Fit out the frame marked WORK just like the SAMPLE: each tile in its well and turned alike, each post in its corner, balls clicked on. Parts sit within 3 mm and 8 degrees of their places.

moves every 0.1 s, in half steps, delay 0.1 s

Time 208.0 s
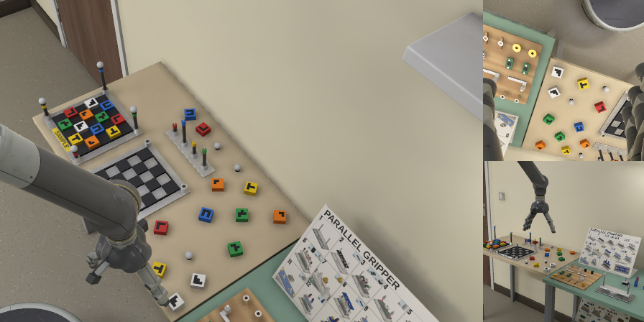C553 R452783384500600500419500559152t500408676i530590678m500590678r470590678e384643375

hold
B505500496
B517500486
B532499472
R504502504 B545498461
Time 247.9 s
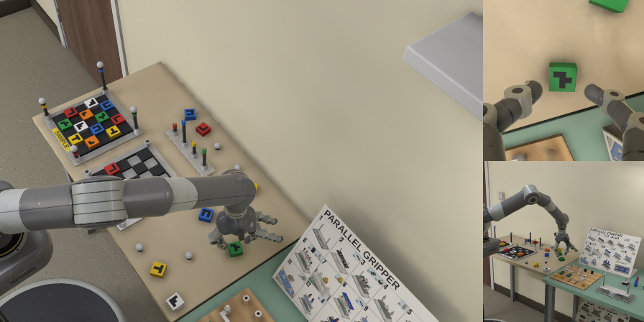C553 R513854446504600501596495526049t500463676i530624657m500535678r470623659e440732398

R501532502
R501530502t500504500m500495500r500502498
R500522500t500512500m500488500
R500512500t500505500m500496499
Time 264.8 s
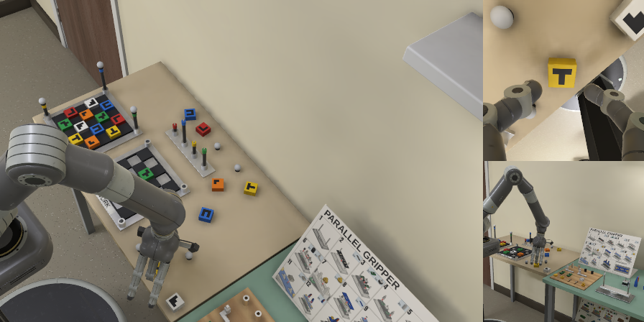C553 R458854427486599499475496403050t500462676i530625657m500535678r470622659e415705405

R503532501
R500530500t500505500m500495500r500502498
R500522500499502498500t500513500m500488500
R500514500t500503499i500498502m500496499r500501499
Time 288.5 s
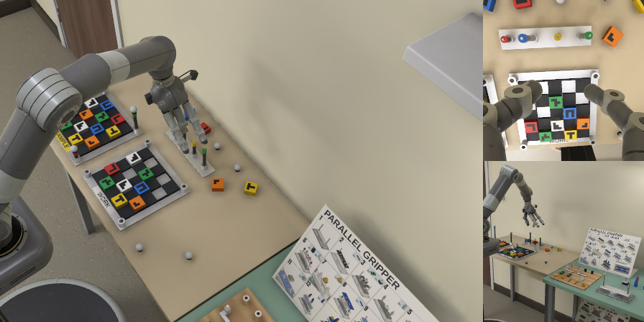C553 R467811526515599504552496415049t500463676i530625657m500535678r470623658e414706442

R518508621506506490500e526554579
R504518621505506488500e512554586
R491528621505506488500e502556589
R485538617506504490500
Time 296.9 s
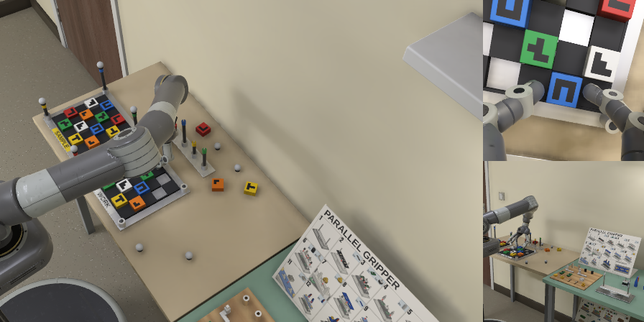C553 R443858525473594480428494569047t500464676i530618662m500535679r470618662e449755448

R502498499t500495500i500504496r500504496
R502486499i500504497
R500470500t500499500r500503498
R501448502503500496500t500502500
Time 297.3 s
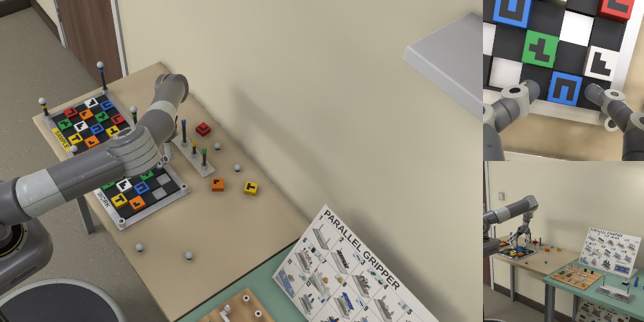C553 R444856525473594480427494569054t500459676i530625657m500536679r470623658e449754448

R506428504506498495500t500503500m500499500e489456479
R525408505509498491500e487450473
R549402509513498489500e483448470
R575412507515496486500e485454470
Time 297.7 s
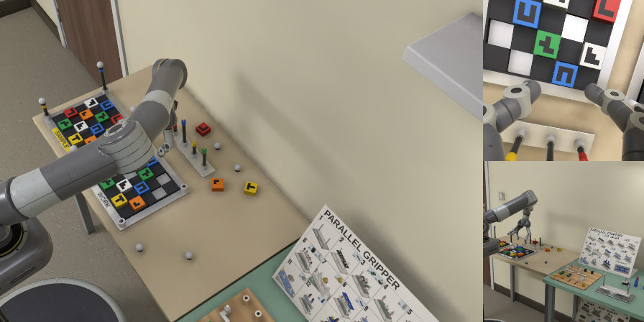C553 R448839526479597485426494567051t500461676i530625657m500535679r470625657e447745444

R591430504517496485500e491468473
R604450511517496485500e497488481
R606466523517496485500e503504496
R587488553518496482500e507518519
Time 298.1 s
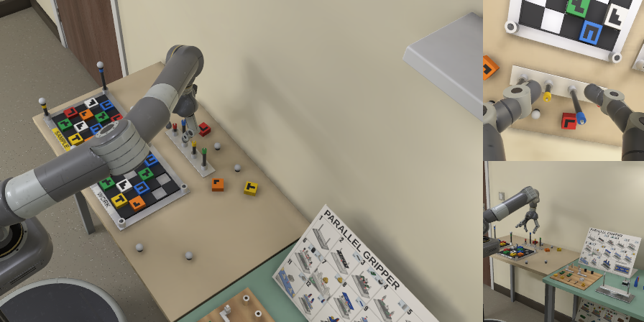C553 R468825528489599498424493564050t500462676i530625657m500535679r470625657e445738438

R564506580518496482500e506530539
R536528598518496482500e505540551
R520544606520496481500
R510564600521496483500
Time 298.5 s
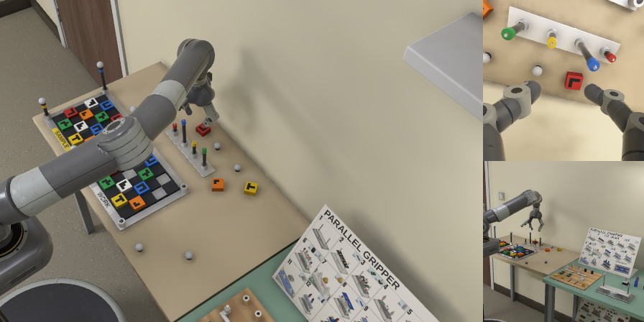C553 R481828546501599510421495561050t500462676i530625657m500535679r470625657e446744446

R508582583519496484500
R509594554516496487500e514556515
R506592530513498489500e518556500
R502570513510498493500e514538493
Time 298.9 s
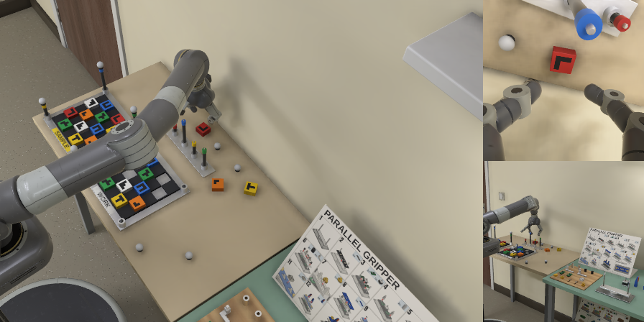C553 R484845562510597521419496559050t500462676i530625657m500535679r470625657e447756455

R498544505e508522494
R497522499
R497508499502500499500
hold
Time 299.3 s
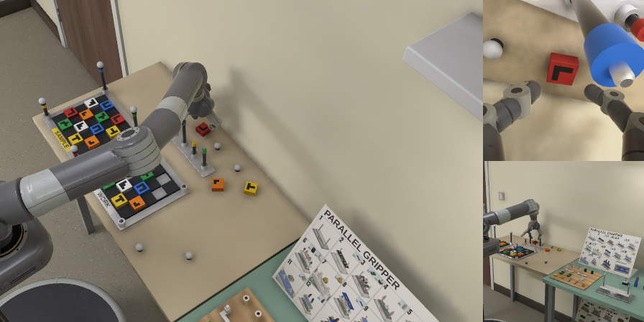C553 R484854563512596525419496558050t500462676i530625657m500535679r470625657e449762454

hold
R500514500
R498526501
R498532501
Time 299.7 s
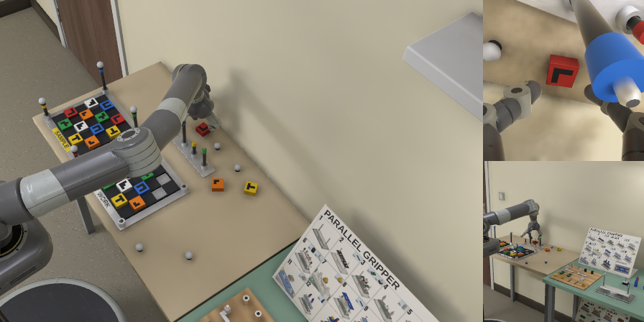C553 R484856563512596525419495558050t500462676i530625657m500535679r470625657e449762454

R500530500t500504500m500495500
R500522500t500512500m500488500
R500512500t500512500
R497506499t500505500m500494500
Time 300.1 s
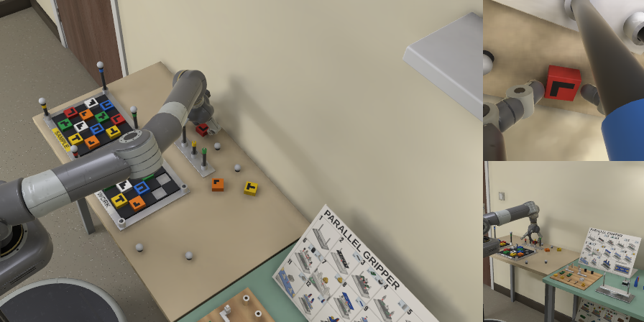C553 R484861563512596525419495558038t500467676i530625657m500528679r470625657e450765455

Rm500496498
Rt500501499i500498502m500495498r500497502
Ri500496503r500496503
Ri500496503m500496499r500496503
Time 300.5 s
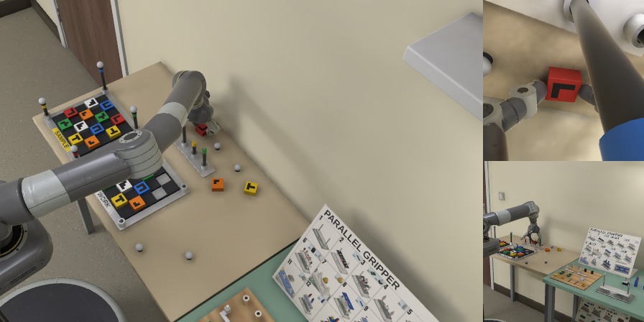C553 R483862563513596525419495558036t500468676i530624658m500527678r470623659e450765455

Ri500497502r500495504
Ri500495504r500495504
R502498499
R502488499500502500500
R500470500500504500500
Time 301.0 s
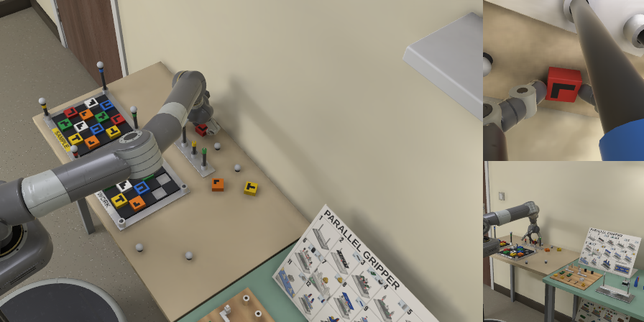C553 R483862563512596525419495558036t500468676i530618662m500527678r470617663e450765455

R498442501500512500500e494468496
R498416501500522500500e489454496
R496398497500530500500e482438500
R495388494500538500500e476430501
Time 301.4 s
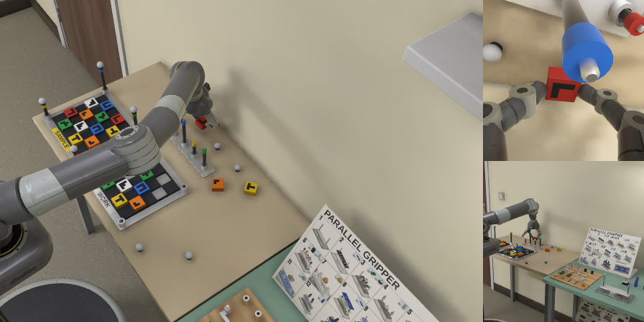C553 R483850563515596524424495565036t500468676i530616664m500527678r470616664e448759454

R490386485498542501500e471426496
R481392471498546501500e470424488
R471406452498550501500e469420473
R462422432498552501500e470420457
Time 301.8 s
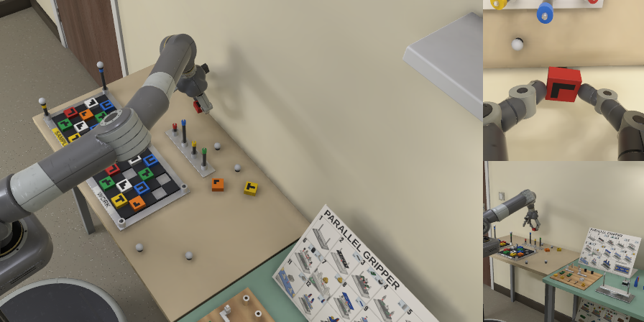C553 R481826559522596518448495585036t500468676i530616664m500527678r470616664e443742452

R453446414498552501500e471424445
R448468405498554501500e469432442
R446486402498554501500e468442445
R444498401498554501500e469450446
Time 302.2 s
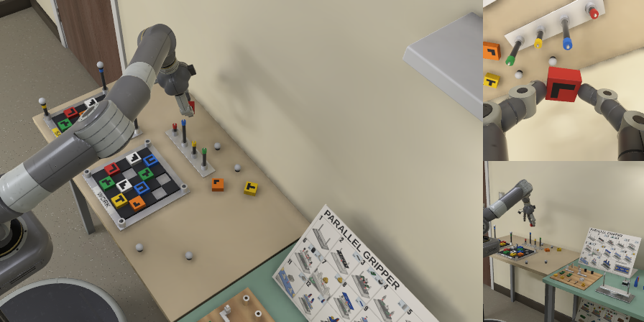C553 R473814544527596510481495598036t500468676i530616664m500527678r470616664e436726440

R444516401499554503500
R447532403497552504500
R455558415496550502500
R462580434498548501500e511510495
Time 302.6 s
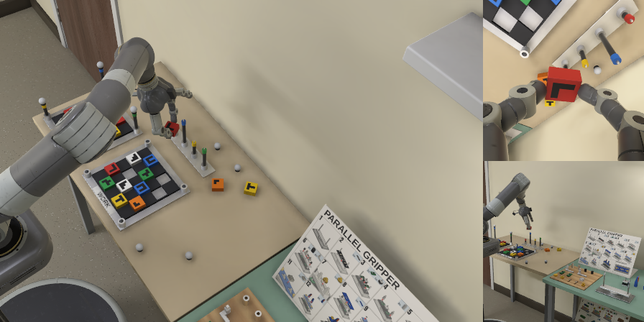C553 R461814523529596500522494597036t500468676i530616664m500527678r470616664e430716429

R476598456499546503500e531534513
R487608475499542503500e540548531
R493604490498534501500e539554538
R497590499500526500500e533552535
